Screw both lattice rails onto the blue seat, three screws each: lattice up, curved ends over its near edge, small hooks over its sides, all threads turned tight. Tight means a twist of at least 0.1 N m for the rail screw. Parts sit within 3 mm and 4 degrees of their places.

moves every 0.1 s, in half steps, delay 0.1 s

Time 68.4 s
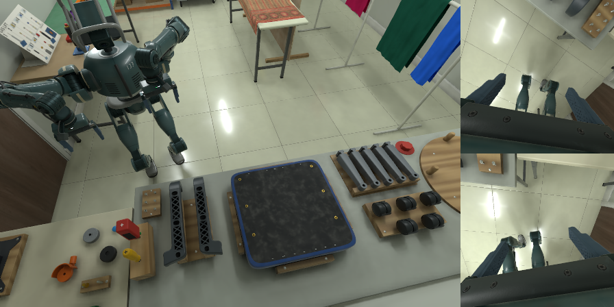C555 R349680392499600501413500450110e279637417 L425664427500600499413500450110e438622500

hold
R500496500 L500496500
R500484500e500484500 L500484500e500484500
R500470500e500468500 L500470500e500468500
R500458500e500458500 L500458500e500458500
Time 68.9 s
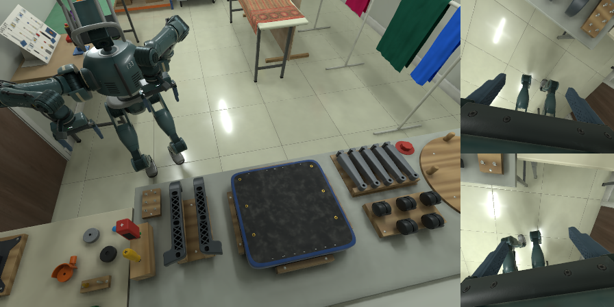C555 R349678392499600501413500450110e279636417 L425661427500600499413500450110e438621500

R500448500e501454502 L500450500e497456500
R500448500e503456500 L500450500e497456500
R501456502e500460500 L500456500e500460500
R500462500e500460500 L500460500e502460499
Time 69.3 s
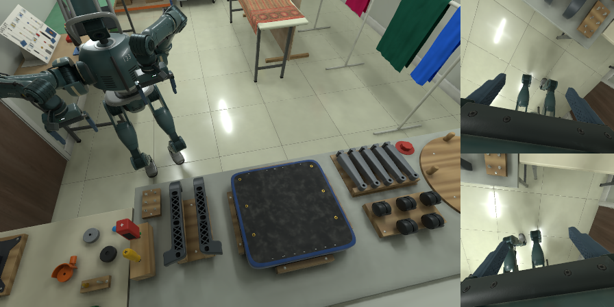C555 R349667392499600501413500450110e280626417 L425651428500600499413500450110e438612500

R500460500e500458500 L500460500e500458500
R500460500e500458500 L500460500e500458500
R500458500e500458500 L500458500e500458500
R500460500e500458500 L500460500e500460500
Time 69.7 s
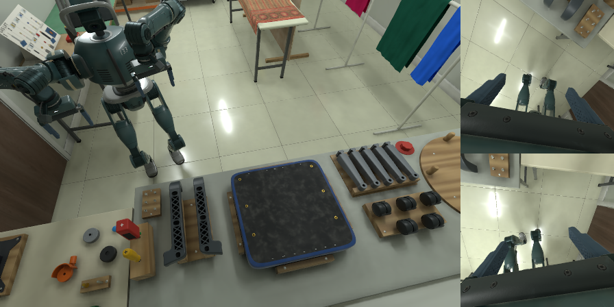C555 R349658392499600501413500450110e280617417 L425642428500600499413500450110e438603500

R500464500e500462500 L500464500e503460500
R500474500e498464497 L500474500e506462501
R500488500 L502488499
hold
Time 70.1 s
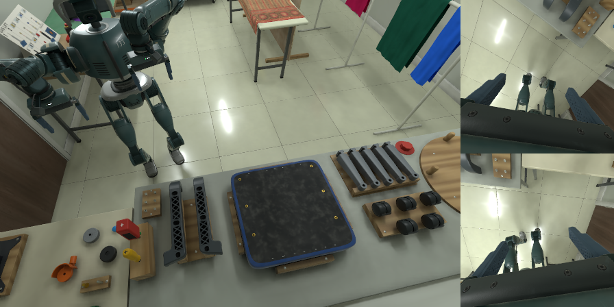C555 R349651392499600501413500450110e280608417 L425635427500600499413500450110e438594500

hold
hold
L498498501
hold
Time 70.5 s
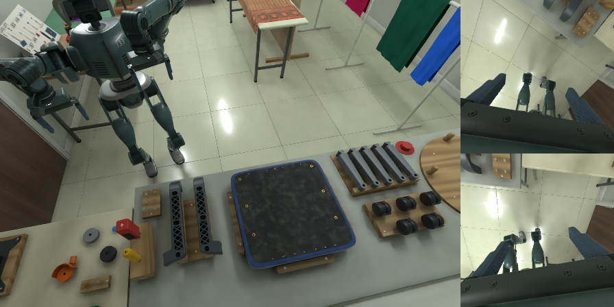C555 R349651392499600501413500450110e279608416 L425635427500600499413500450110e438594500

hold
R502498499500496500500
R503498498497492500500
R504498499494490499500
R506496498494486499500
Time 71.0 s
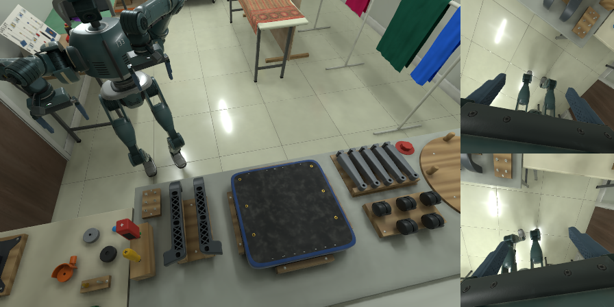C555 R349651391499600500415500448110e280608416 L425635427500600499413500450110e438594500

R508494497493480500500e504492505
R509494496490476500500e505488506
R512492496490474500500e504490505
R514490495488470501500e505492504
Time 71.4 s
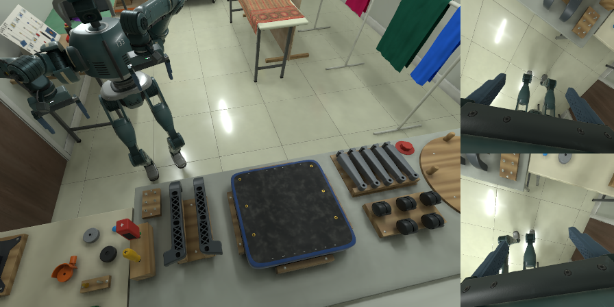C555 R351650391500600494423497436110e280606417 L425635427500600499413500450110e438594500

R515490494486466501500e505490506
R516488495486462501500e505488506
R518486494482458503500e505488506
R520486493481454504500e508488507
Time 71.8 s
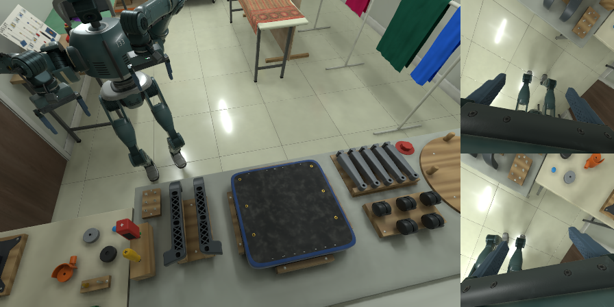C555 R354648390503599485442489419110e281604418 L425635427500600499413500450110e438594500

R523484491478450506500e508488507
R525482487474448509500e508486507
R526482481469444512500e509486509
R529482472460440517500e508488507
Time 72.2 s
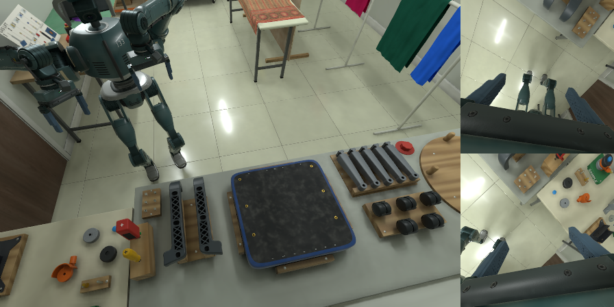C555 R360644387507595468481470407110e283601420 L425635427500600499413500450110e438594500

R533482461450440519500
R534482455445446520500
R535480452447454519500 L500500500
R538478457447458519500
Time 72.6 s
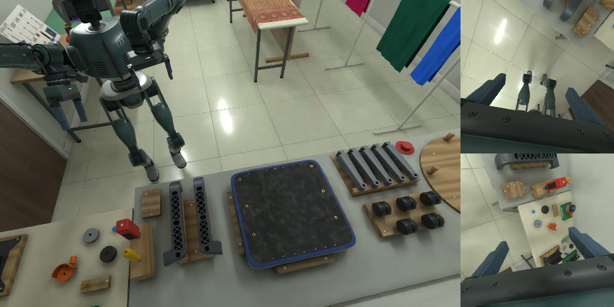C555 R366641380513581443520442421110e284600421 L425635427500600499413500450110e438593500

R541474465445458520500e505506494
R547470476444454521500e502510493
R552468490442452522500e502508493
R558466502440452524500e504506495
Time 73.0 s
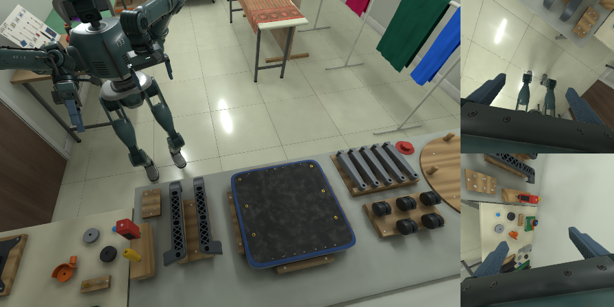C555 R375635372526556421551423462110e286601420 L425635427500600499413500450110e438594500

R562464514439450525500e502508493
R559464524439450525500e496514491
R547462527438452523500e485520489
R530458525436456521500e471530487
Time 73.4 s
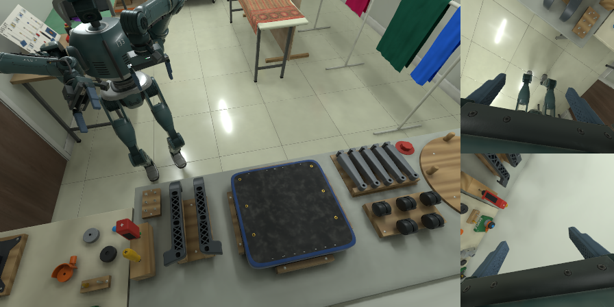C555 R388628375550525417568430520110e286603418 L425635427500600499413500450110e438593500

R514452519437460519500e457542485
R503448520435462515500e444552484
R500450534432458515500e442554488
R507460557430452519500e445552493
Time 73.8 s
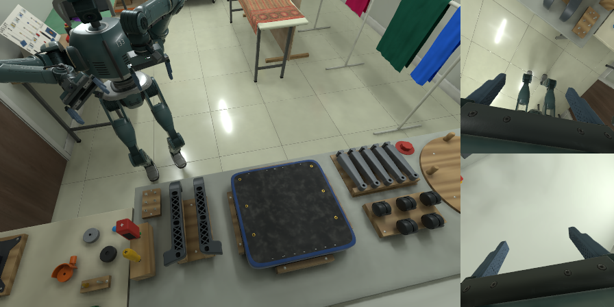C555 R392618380573497431562462568110e278611415 L425635427500600499413500450110e438594500

R511476576430450523500e454544499
R510496585434452525500e463538500
R508516586438454528500
R502532585438454530500
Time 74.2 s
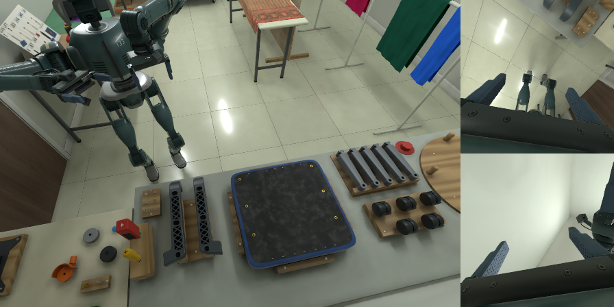C555 R394612394593484467535513593110e268620415 L425635427500600499413500450110e438594500

R494546581439456532500
R486558572440460534500
R479568562441460535500
R470574551443460534500
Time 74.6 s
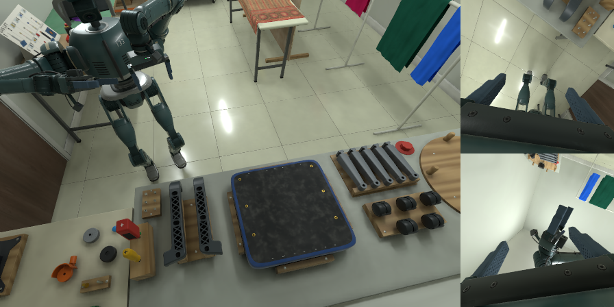C555 R392623413600504507492563577110e262626415 L425635427500600499413500450110e438593500

R461580538446464534500
R454582529447466536500
R447580519450466536500e485514503
R440580506454468536500e488520501
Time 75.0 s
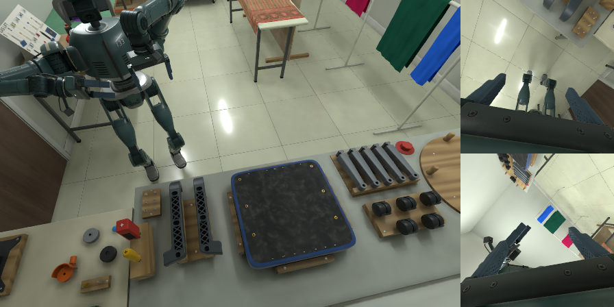C555 R385638421592532524461580545110e260628416 L425635427500600499413500450110e438593500

R435578495457470536500e490516503
R430572489457470536500e491510504
R428566483460472537500e492510503
R426560477465476538500e488510504
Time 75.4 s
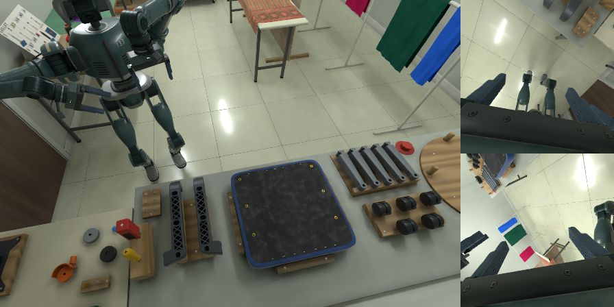C555 R371655420573563527434575505110e257632417 L425635427500600499413500450110e438594500

R424554474470478537500e491508504
R426546473473480534500e491508504
R427538471475482533500e491508504
R427532471478484534500e492508503
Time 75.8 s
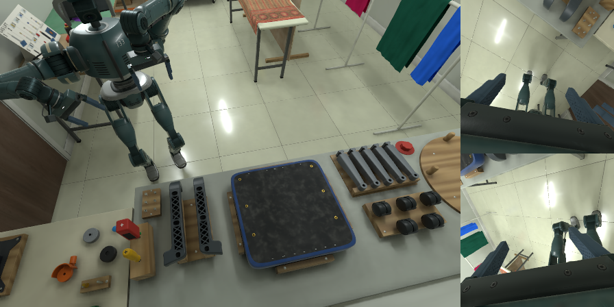C555 R355667415550585519419553476110e255634418 L425635427500600499413500450110e438594500

R431526473481486531500e495504504
R435520475484486529500e495504504
R441514476486488528500e498504501
R445510478489492525500e498504501
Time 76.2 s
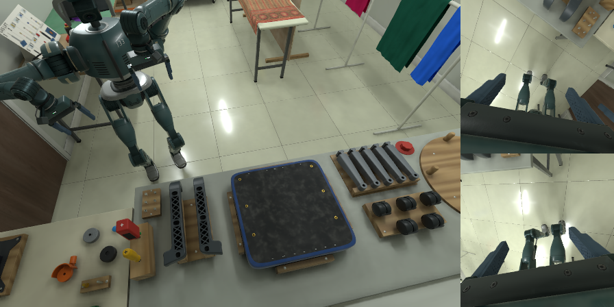C555 R339673409527596510413528459110e253635419 L425635427500600499413500450110e438594500

R450508482491492521500e497506502
R457504485493494520500
R462502485493496517500
R467502489495496514500
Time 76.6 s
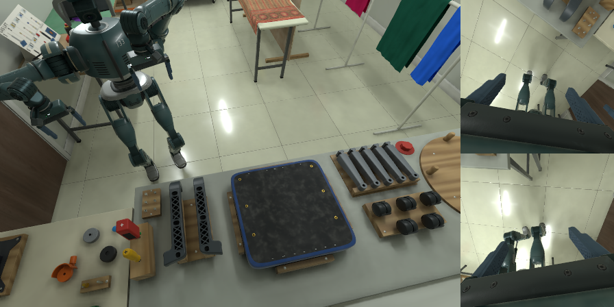C555 R328674405510599503412510453110e252637419 L425635427500600499413500450110e438594500

R475502493497496512500
R484500495497498510500
R490500497
R494500499
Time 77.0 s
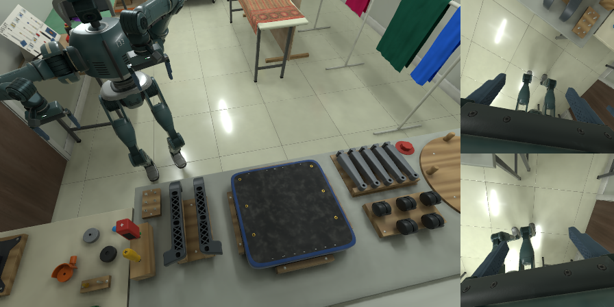C555 R323675402500600500413500450110e251637420 L425635427500600499413500450110e438594500

hold
hold
hold
L496504498
L485520493503500498500
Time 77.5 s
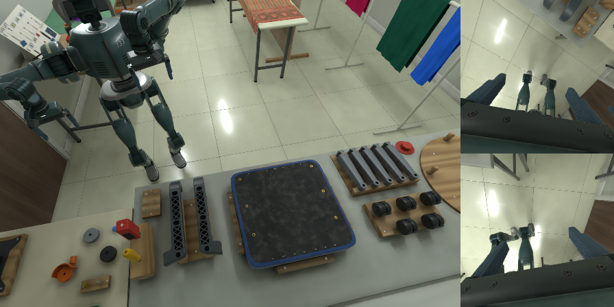C555 R322675402500600500413500450110e251637420 L425635427500600499413500450110e438594500

L464546484505500494500e494520468
L440572475509500491500e492536449
L414594471507500490500e486550433
L394606473506500491500e480564425
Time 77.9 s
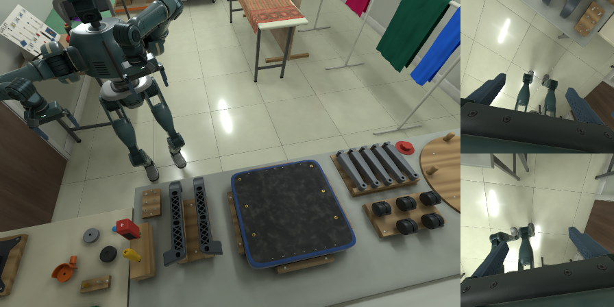C555 R322675403500600500413500450110e251637420 L418644424504600503414505450110e437598494

L375610482501502494500e477576425
L364604493497502500500e473582428
L365586502495502506500e471580440
L374568507493500510500e472574451
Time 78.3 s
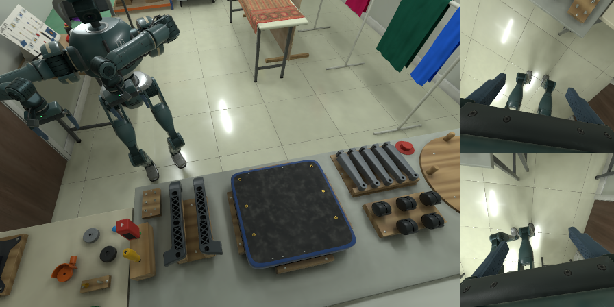C555 R322675402500600500413500450110e251637420 L388670420508600505413509451110e430618474

L392550512494498512500e476564463
L422530512495498511500e482546476
L456514507498500507500e492528489
R500500500 L484506502
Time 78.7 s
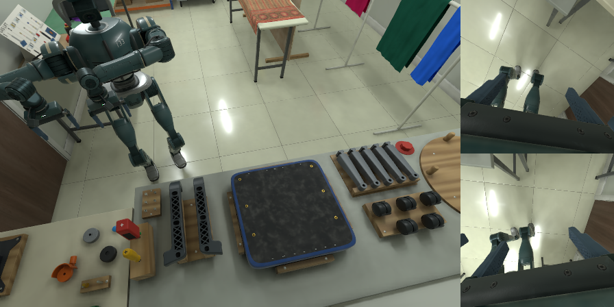C555 R322675402500600500413500450110e251637420 L369679422501600501413502450110e426627469

L498502501
hold
hold
hold
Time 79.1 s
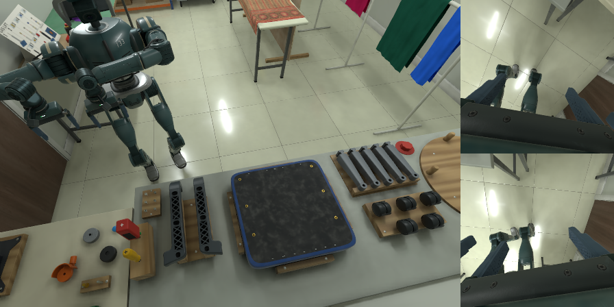C555 R322675402500600500413500450110e251637420 L367680422500600500413500450110e425628468

L500500500
B501501500
B504503498
B509507496
B514511495
B519514493
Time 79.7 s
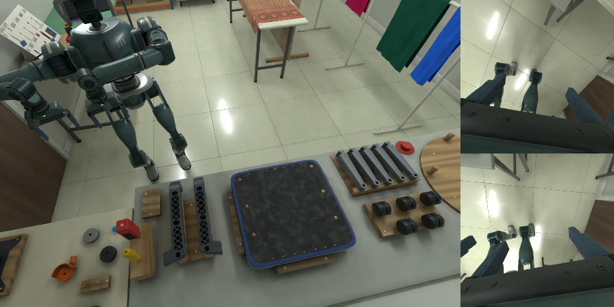C555 R324675401501600500413500451110e254637419 L369680421500600500413500451110e429628466

B523517491
B526520490
B530523488
B534525487
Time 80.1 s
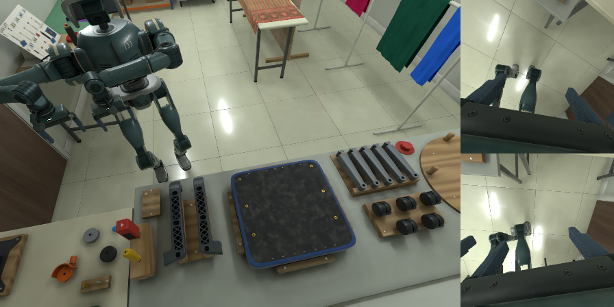C555 R332675397500600500412500453110e261637417 L377680416500600500412500453110e437628460

B538528485
B540530484
B543532483
B545533483
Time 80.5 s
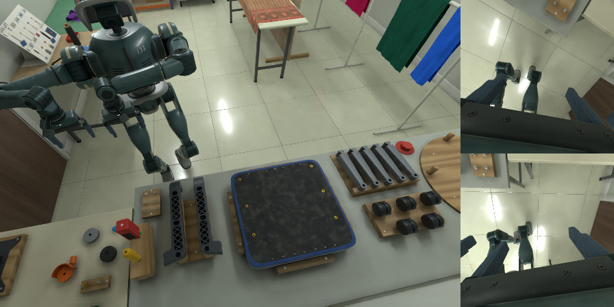C555 R345675390500600500410500457110e275637413 L390680406500600500410500457110e453628448

B548535482
B549536481
B550537480
B551538480
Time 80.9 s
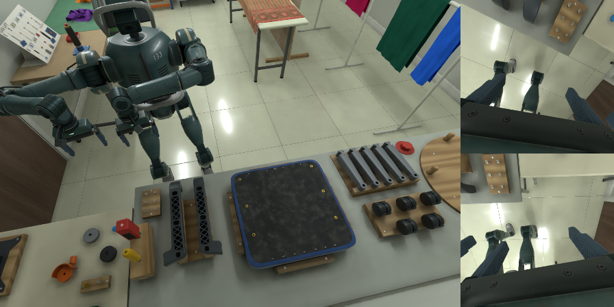C555 R361675379500600500407500462110e292637406 L407680393500600500408500462110e472628431

B551538480
B551538480
B551537481
B550537481
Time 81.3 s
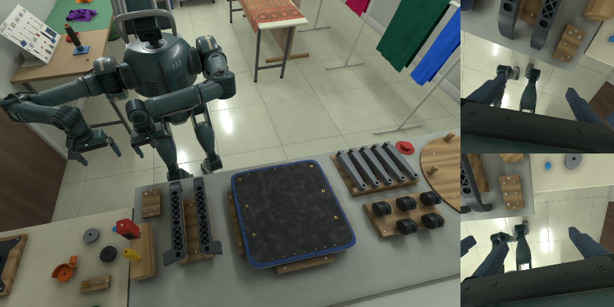C555 R378675367500600500405500468110e311637398 L425680378500600500405500468110e492628412

B549536481
B547535482
B545534482
B542532483
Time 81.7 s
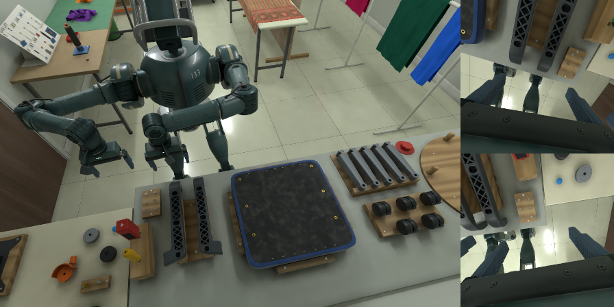C555 R393675354500600500404500473110e328637389 L441680363500600500404500473110e509628393

B540529485
B537527486
B533525487
B529522488
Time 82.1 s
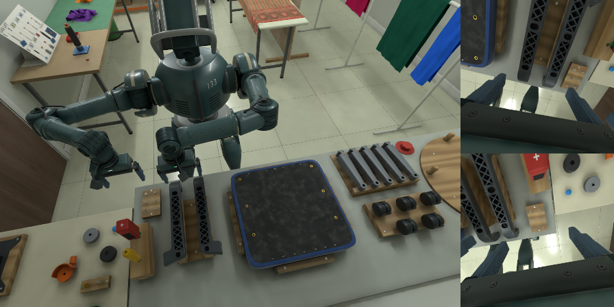C555 R407675342500600500402500479110e345637379 L455680348500600500402500478110e526628373

B525519490
B521516492
B517513494
B513510495
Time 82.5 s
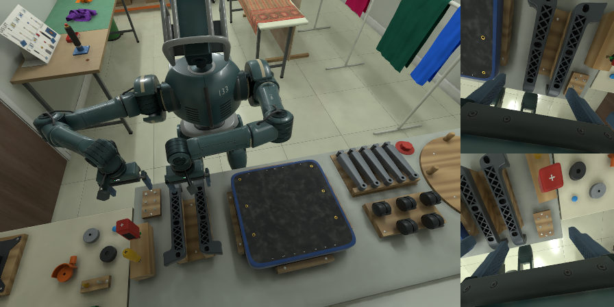C555 R414675335500600500402500481110e352637374 L462680339500600500402500481110e533628363

B508506496
B504503498
hold
hold
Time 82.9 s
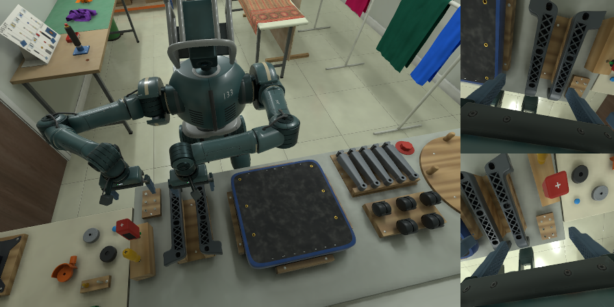C555 R415675333500600500402500482110e354637373 L464680337500600500402500482110e535628361

R500500500500500500460 L500508500500500500460
R500500500500500500460 L501520502500500500460
R500500500500500500460 L501540504500500500460
R500500500500500500464 L501556504500498500465
